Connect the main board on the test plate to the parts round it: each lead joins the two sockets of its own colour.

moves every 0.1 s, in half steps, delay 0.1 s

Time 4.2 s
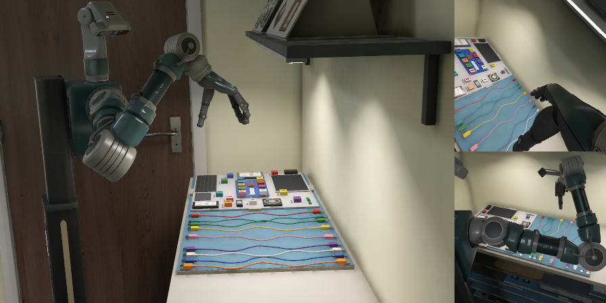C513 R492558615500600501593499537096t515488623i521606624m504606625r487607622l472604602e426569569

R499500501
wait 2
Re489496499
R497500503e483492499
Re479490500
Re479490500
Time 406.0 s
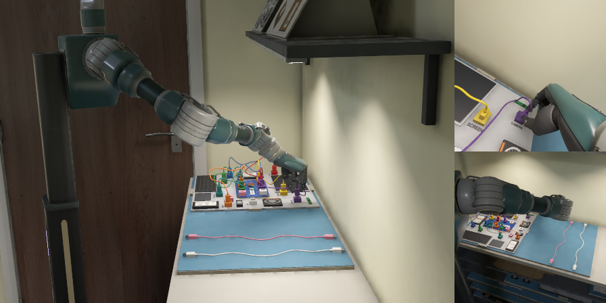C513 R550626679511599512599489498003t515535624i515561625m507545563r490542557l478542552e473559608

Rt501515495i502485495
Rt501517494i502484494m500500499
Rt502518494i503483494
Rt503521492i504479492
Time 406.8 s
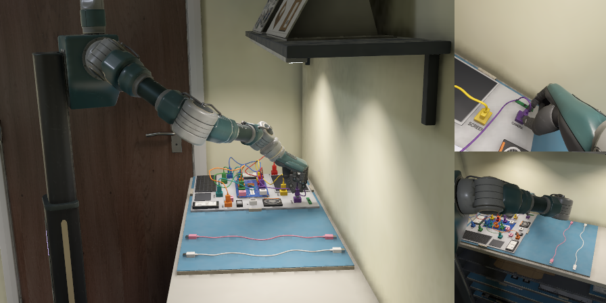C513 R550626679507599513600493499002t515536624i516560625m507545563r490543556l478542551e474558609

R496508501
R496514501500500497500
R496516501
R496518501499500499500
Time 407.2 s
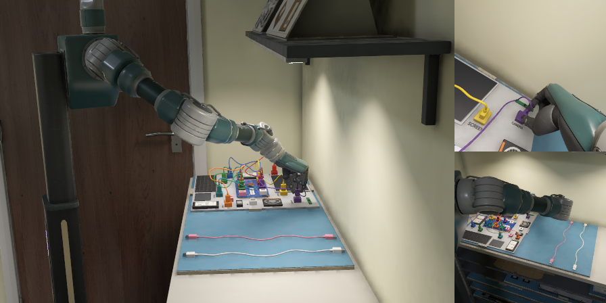C513 R550627679508599513600492499001t515537624i517561625m507545562r490543556l478542551e474558609

R494520500499500493500
R493518498499500490500
R497514500500500506500
R503514503499500520500
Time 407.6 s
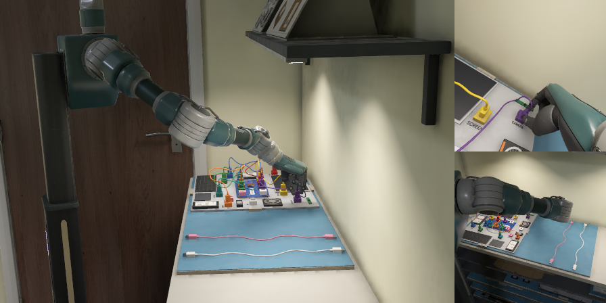C513 R550628679512598513599488499001t515537623i517561625m507545562r490543556l478542551e472560608

R498514504500500506500t504531485
R493516504499498487500e492508494
R494516503499498496500e500502500
R501516501498500515500
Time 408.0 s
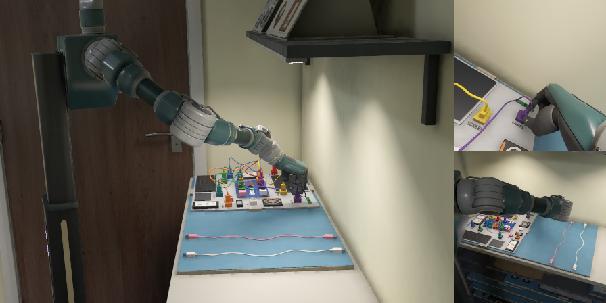C513 R550628679512598513599488499001t515537623i517561625m507545562r490543556l478542551e473559609

R497516500498500507500
R492518500499500487500
R492518500500500492500t505533484
R496518501500498506500
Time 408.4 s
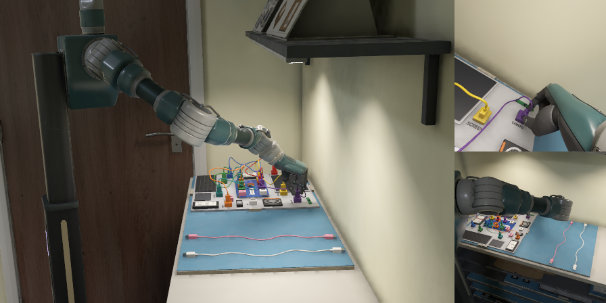C513 R550628679512598513599488499001t515537623i517561625m507545562r490543556l478542551e473559609

hold
R497518503498500504500
hold
hold
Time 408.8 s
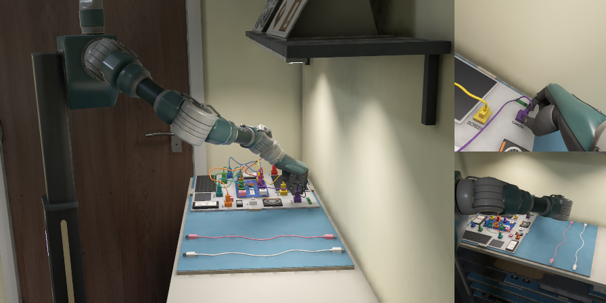C513 R550628679509599513600491499001t515536624i517560625m507545562r490543556l478542551e474559609

R497506503t504530486i505470485
R496498501500500500500t503523491i503477490r500500499
R497494503t502516495i502483494
R497492503t501513496i500487496
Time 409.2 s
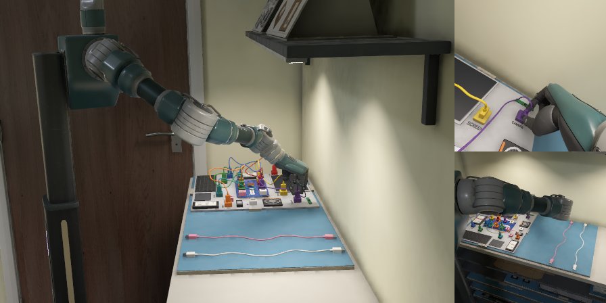C513 R550628679509599513600491498002t516536624i519560625m507545562r490543556l478542551e474559609

R496492504t499510497i498491497
Rt500507498i500493498
Rt501505499i501495499m500500502r500500502l501500502
Rm500499504r500499503l501499503
Rt501504499i501496499m500500502r500499502l500499501
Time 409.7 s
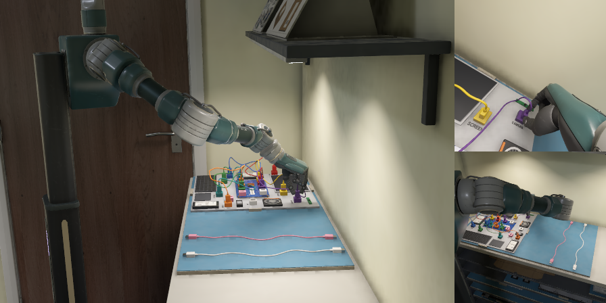C513 R550628679509599513600491499003t514535624i515562626m507545563r490543556l478542551e473558608

Rt500501499i500498499m500500499r500500499l500500499
Rt500499500i499500500
Rt500499500i500501500m500500498
Rt500498500i500502500r500501499
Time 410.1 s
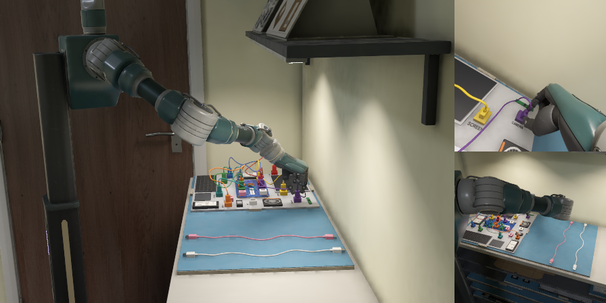C513 R550627679509599514600491499005t514534624i515563626m507545563r490542557l478541551e473558608

Rt500497500
Rt500494500i499505500m500500501r500500501l500500501
Ri499503500m500498504r500500503l500500503
Ri500501499m500499507r500498506l500499503
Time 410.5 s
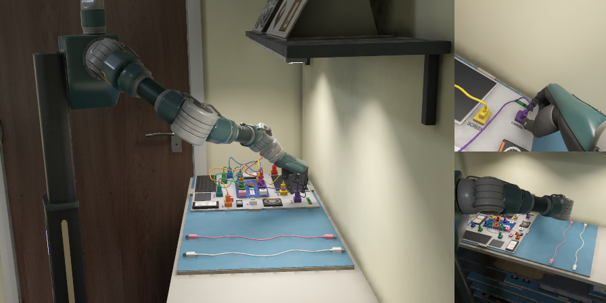C513 R550627679509599513600491499009t514531624i515565626m507545563r490543556l478541551e473558608

Rm500499505r500499503l501498505
Rt501499500r500497504l500499503
R499496501m500500502r500498504l500500503
R499490501l500500502
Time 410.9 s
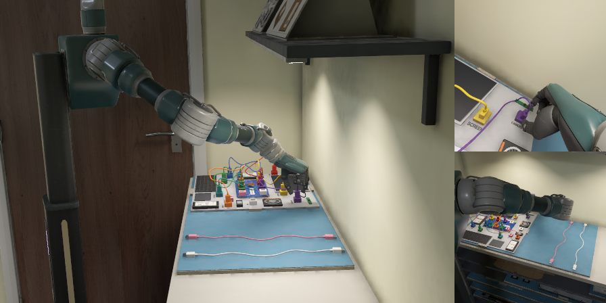C513 R550627679509599513600491499012t514527624i515567625m507543569r490541561l478540556e473558608

R497472500m500500502
R494450500499502499500m499500502r500501501l501500501
R495422497494512500500m499500502r500501501l501500501e512468492
R490400492487522501500m500500502
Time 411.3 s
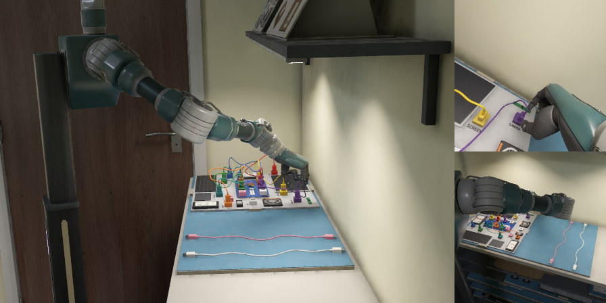C513 R550622679509599513600491498013t515527624i515567625m507543571r490540565l478540558e474556607

R481394485481528503500m500500502
R469404471481530506500l500499501
R456434451480532507500m500501502
R444464435480534507500
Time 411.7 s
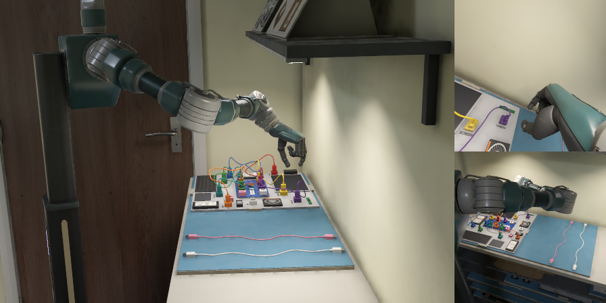C513 R546602675509600501598492482013t515527624i515567625m506543573r490540566l479539559e477549606

R439486429481534509500e491484478
R439496429481534512500e490484477
R441500432481534512500
R443500433482534513500
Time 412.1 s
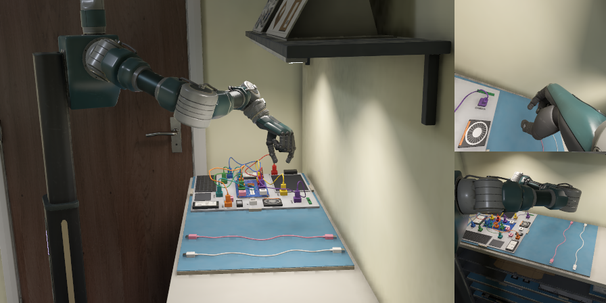C513 R535597660501599487591494460013t515527624i515567625m506543574r490540566l479539560e475546602

R443502433482534513500
R446500433484534515500
R446502433485534516500
R447500432485534516500e491472478
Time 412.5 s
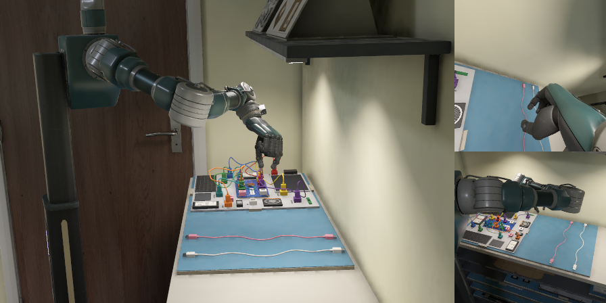C513 R523597646487596477580496440013t515527624i515567625m506543574r490540566l479539560e472545598

R448500433486532518500e497446476
R448498433486532518500e498436477
R447502432489534518500e494442478
R446506430489534518500e487454477
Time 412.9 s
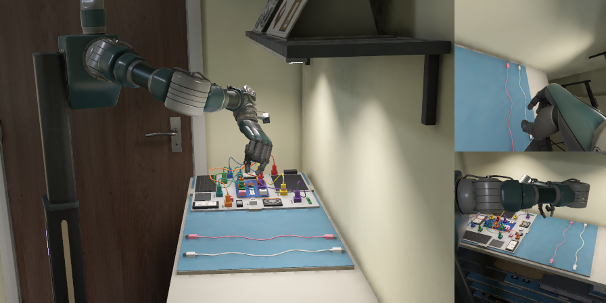C513 R512598632470591473564498423013t515527624i515567625m506543574r490540566l479539560e471536593

R446510428490534519500e481468476
R446514428492532521500e477476475
R444520429493532519500
R443526428493532519500
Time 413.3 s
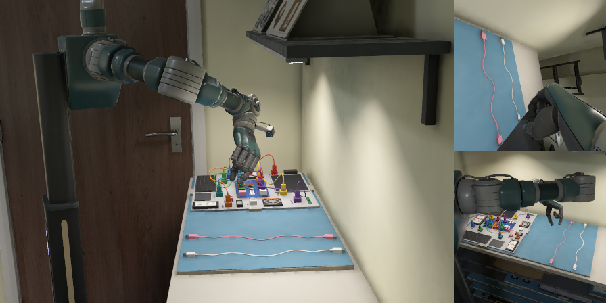C513 R501599619454585476546500411013t515527624i515567625m506543574r490540566l479539560e467528588

R442534426496534520500
R443542425496534520500
R442552423499532520500
R442558426499530520500
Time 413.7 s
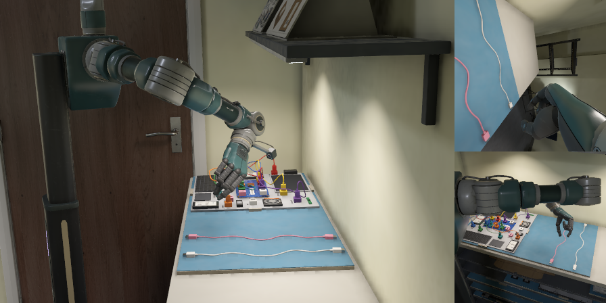C513 R488607602435575488520502402013t515527624i515567625m506543574r490540566l479539560e461528583

R447560432499524514500
R454560442501516510500
R461554454500508506500
R469546466
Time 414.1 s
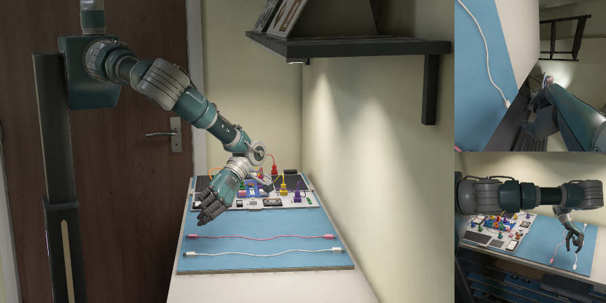C513 R477619588426567501502504400013t515527624i515567625m506543574r490540566l479539560e458530581

R477534478
R482522483
R490510492
hold
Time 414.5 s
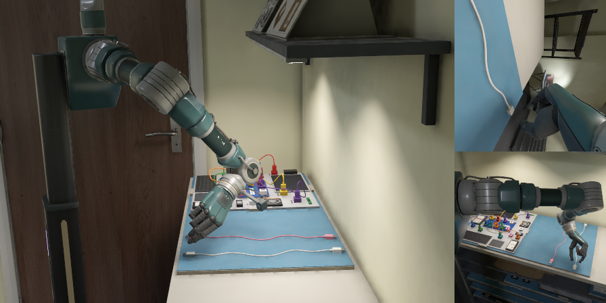C513 R472627582425566501501503400013t515527624i515567625m506543574r490540566l479539560e458532582

hold
hold
hold
R504516504499502499500
R507532507497502497500
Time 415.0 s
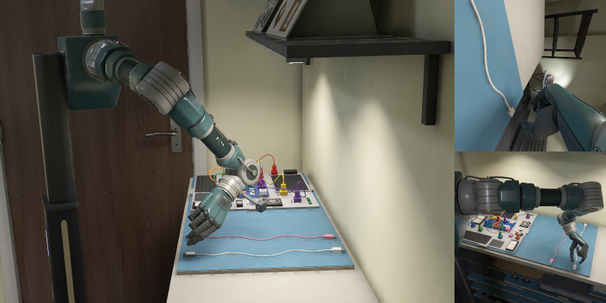C513 R472628582426567501501503400013t515527624i515567625m506543574r490540566l479539560e457532581

R508538509496502498500
R505534506496502498500
R503526503
R499518501
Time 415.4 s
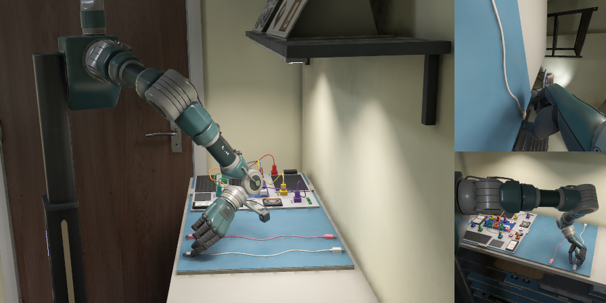C513 R474636583426567501499501400013t515527624i515567625m506543574r490540566l479539560e462537585

Re507502507
hold
hold
Rt500503500i500499500
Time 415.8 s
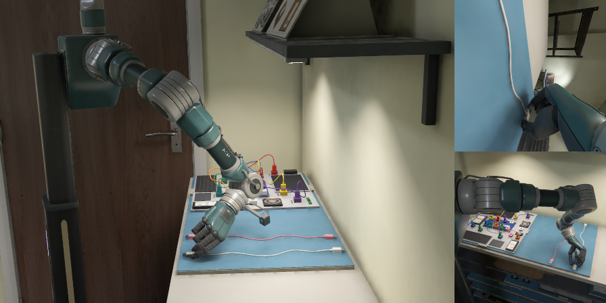C513 R474637583426568501499501400013t515527624i515567625m506543574r490540566l479539560e463538587

Rt500505500i500496500
Rt500505500
Rt500505500i500496500
Rt500504500i500496500
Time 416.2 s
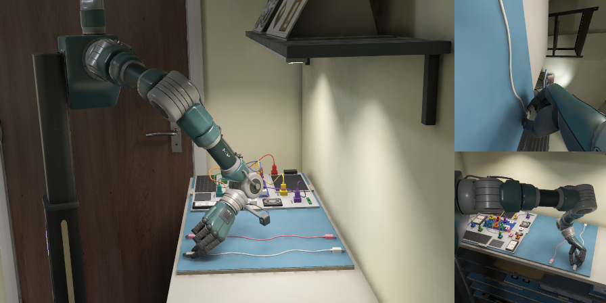C513 R474637583426568501499501400007t515532624i515563625m506543574r490540566l479539560e463538587

Rt500504500i500496500
Rt500501500i500499500
Rt500505498i501496498m500500499l500500499
Rt501509497i502492497m500500497r500500497l501500498
Rt501511496i502489496l501500497
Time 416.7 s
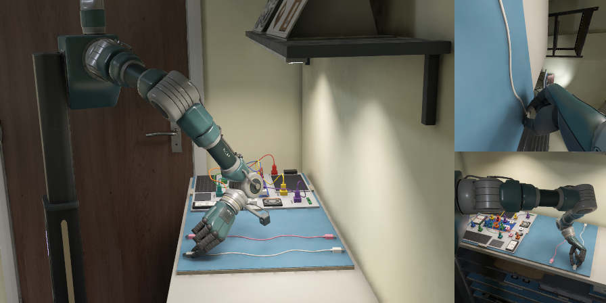C513 R474637583426568501499501400004t515534625i515562625m506544574r490540566l479539560e463538587

Ri501490497m500500497r500500497
Rm500500497r500500497l501500497
Rm500500497r500500497
Rm500500497r500500497l500500498
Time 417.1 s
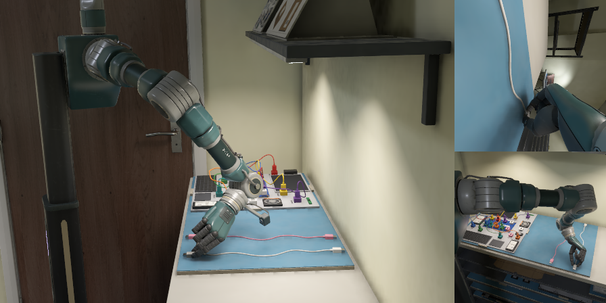C513 R474637583426568501499501400002t515535624i516561625m507544570r490540562l479539556e463538587

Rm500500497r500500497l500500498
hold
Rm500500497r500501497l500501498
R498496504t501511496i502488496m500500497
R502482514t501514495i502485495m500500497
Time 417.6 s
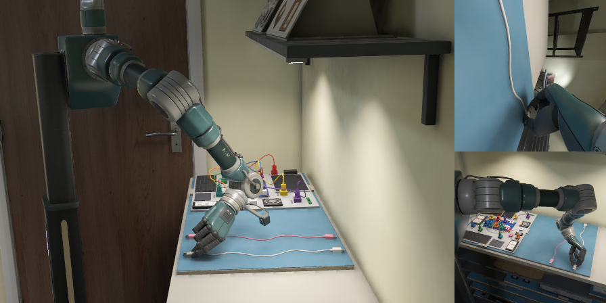C513 R474637583426568501499501400002t515535624i515561625m507544566r491541558l479539553e463538587

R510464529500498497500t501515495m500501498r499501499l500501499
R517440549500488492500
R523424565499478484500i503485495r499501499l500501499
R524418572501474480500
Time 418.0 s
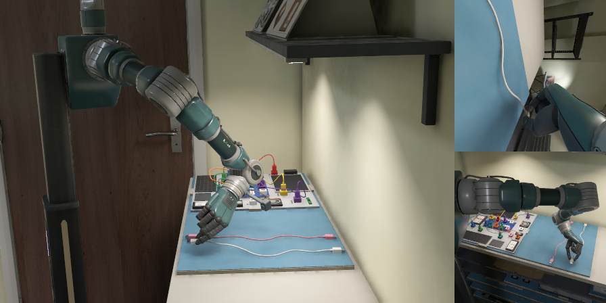C513 R477628590429571497505501400000t515537623i516559624m507545563r490542557l478541552e462535585

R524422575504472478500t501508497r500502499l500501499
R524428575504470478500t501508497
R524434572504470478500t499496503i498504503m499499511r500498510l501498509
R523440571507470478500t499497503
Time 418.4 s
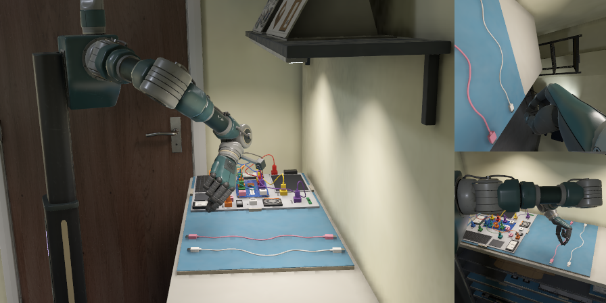C513 R483613604444581485526500403000t516543622i517553623m507545563r490543556l478542551e459529582

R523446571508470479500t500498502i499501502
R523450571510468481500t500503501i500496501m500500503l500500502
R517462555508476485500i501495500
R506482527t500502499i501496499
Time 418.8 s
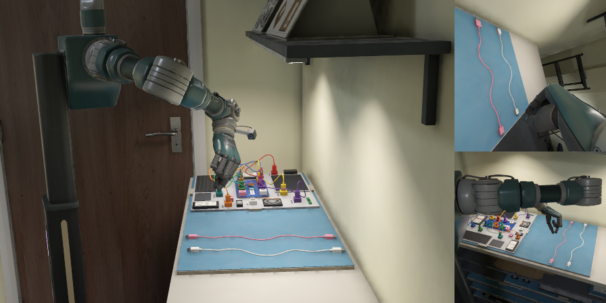C513 R489602618461590479547500411000t515541625i516555626m506544574r490540566l479539560e461528583

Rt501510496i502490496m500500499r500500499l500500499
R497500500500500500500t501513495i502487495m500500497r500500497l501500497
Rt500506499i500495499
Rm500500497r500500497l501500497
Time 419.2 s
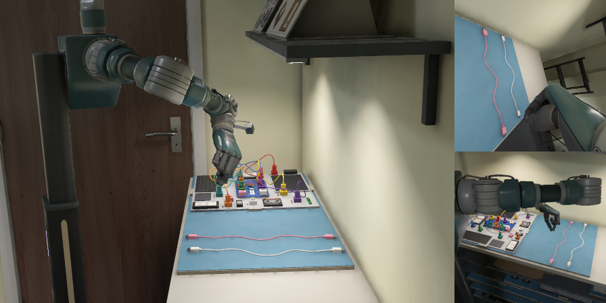C513 R490601620463591479549500413000t515543624i517553625m506544572r490540564l479539558e461528584

R497498503t501503499i501496499
R497496503t501497499i500502499m501500500r500500501l500500501
R496500496500502500500t501488500i499512501m500500503r500500502
R488512484497506503500t500485500i498514500m500500504r500501503l500500503
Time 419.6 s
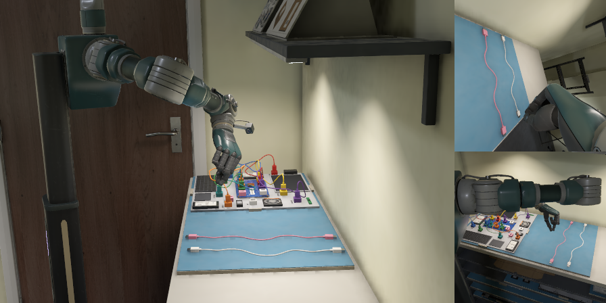C513 R490601620463591479548500413000t515540624i516554626m507544571r490540563l479539557e461528584

R479522465495512507500i499511500r500500502
R469520447494520514500r500500502
R464518433492528518500t500498500l500500501
R464524433492532521500
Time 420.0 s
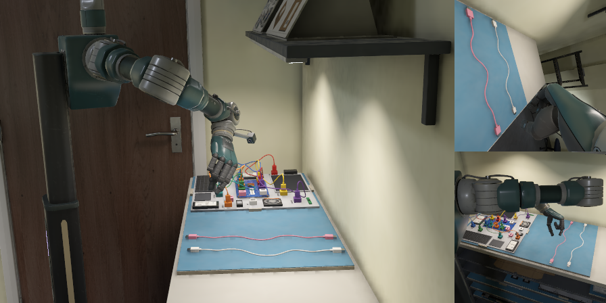C513 R485605611454587481539500408013t515527624i515566626m506544574r490540566l479539559e459528582

R468536440493532522500
R473546449493532522500
R476552455493530522500
R478556461496528520500
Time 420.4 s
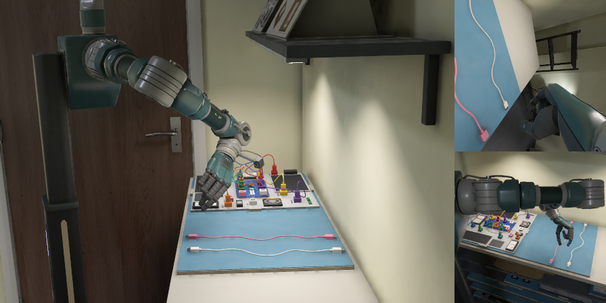C513 R479613599437577489516499401014t515526625i515567626m506544574r490540566l479539560e457528581

R481558466498524518500
R485556471499520514500
R487548479498514510500
R489536485
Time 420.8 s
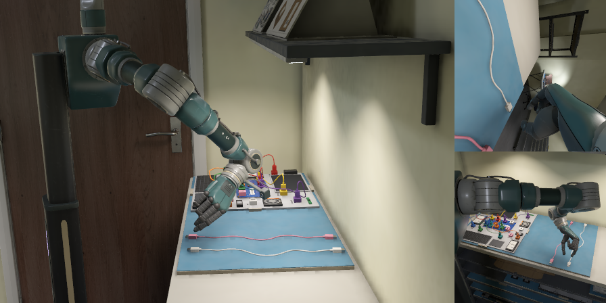C513 R475623593428569499501499400014t515526625i515567626m506544574r490540566l479539560e460533584

R492524491
hold
R496502501
hold
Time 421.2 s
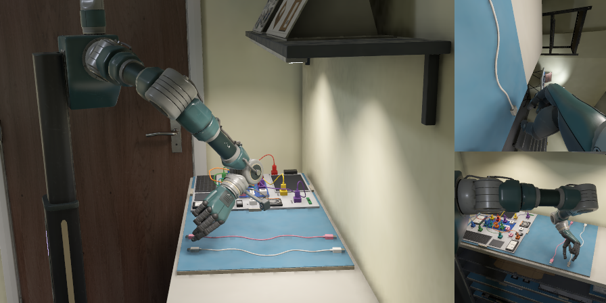C513 R474629591426568501498499400014t515526625i515567626m506544574r490540566l479539560e462536585

hold
R503512500503502500500
R507526496
R507534496503502500500e516516518
R503532497503502500500e515514516
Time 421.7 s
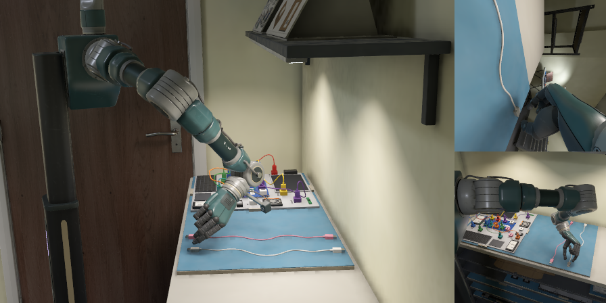C513 R475632591426567502497500400014t515526625i515567626m506544574r490540566l479539560e463538587

R500522500
R499514501
hold
hold
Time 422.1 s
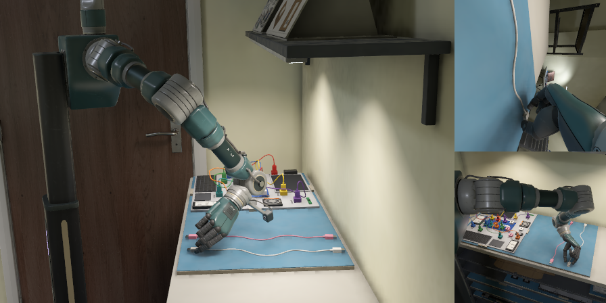C513 R476637591426567504496501400014t515526625i515567626m506544574r490540566l479539560e465540589

hold
Rt500506500i500495500
hold
R496500501t500506500i500494500
Rt500505500i500494500
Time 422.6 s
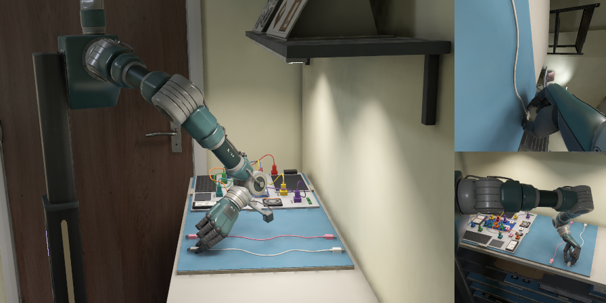C513 R476637591426567504496501400008t515530625i515563626m506544574r490540566l479539560e465540589

Rt500505500i501493500
Rt500503499i501495499
Rt501507497i502492496m500500498r500500498l500500498
R497500503t501511496i502488495m500500497r500500497l501500497
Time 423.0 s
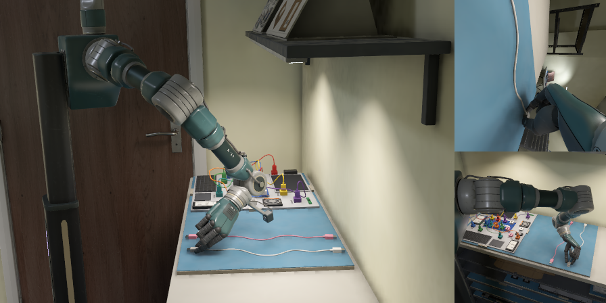C513 R476637590426567504496501400004t515533625i515561627m506544574r490540566l479539560e465540589

Rt501512496m500500497
Rt501509497i502490497m500500497r500500497l501501497
Rt501505498i501493498m500500497r500500497
Rt501504499i501494498m500500497l500500498
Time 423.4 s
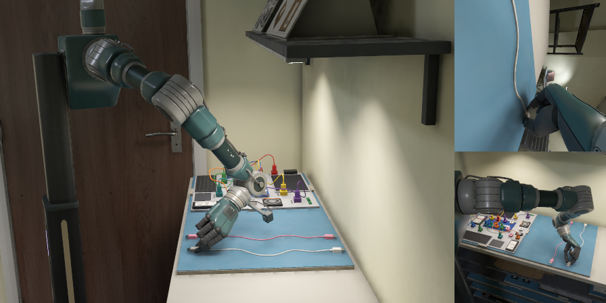C513 R476637591426567504496501400003t515534624i516560626m506544571r490540563l479539557e465540589

Rt501505499i501493498m500500497r500501497l500500498
Rt500505499i501494498m500500497r500501498l500501498
Rl500501499
R501490507t500507498i501492498r500501499
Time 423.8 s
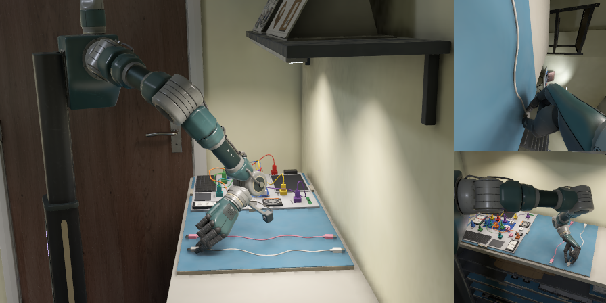C513 R476637591426567504496501400004t515533624i516560625m506544567r490541559l479540554e465540589

R507474520t501508498m500500498l500500499
R513450539500494494500r500501498
R520430558501484486500l500501499
R523420568501474480500
